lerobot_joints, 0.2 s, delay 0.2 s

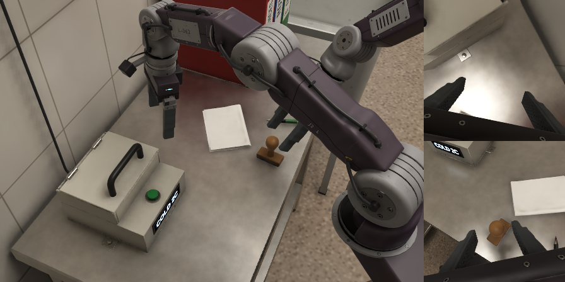R joints -41 38 100 50 28 94, 369 211 89, 4 51 -86, 100 -8 0, 64. L joints 28 58 47 -5 72 -116, 514 452 96, 0 9 -100, 100 1 0, 104. Torso joints 686. Camera -244 612 856, 63 -24 -74, -36 -93 0
{"right_j1.pos": -41.5, "right_j2.pos": 38.1, "right_j3.pos": 99.8, "right_j4.pos": 50.4, "right_j5.pos": 27.8, "right_j6.pos": 93.8, "right_grip.pos": 58, "left_j1.pos": 27.9, "left_j2.pos": 58.5, "left_j3.pos": 47.2, "left_j4.pos": -4.6, "left_j5.pos": 71.9, "left_j6.pos": -115.9, "left_grip.pos": 95, "t1.pos": 686.1}

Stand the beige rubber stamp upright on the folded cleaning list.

{"right_j1.pos": -43.1, "right_j2.pos": 44.2, "right_j3.pos": 96.6, "right_j4.pos": 55.7, "right_j5.pos": 25.0, "right_j6.pos": 89.5, "right_grip.pos": 58, "left_j1.pos": 28.0, "left_j2.pos": 58.5, "left_j3.pos": 47.1, "left_j4.pos": -4.6, "left_j5.pos": 72.0, "left_j6.pos": -116.0, "left_grip.pos": 95, "t1.pos": 686.1}
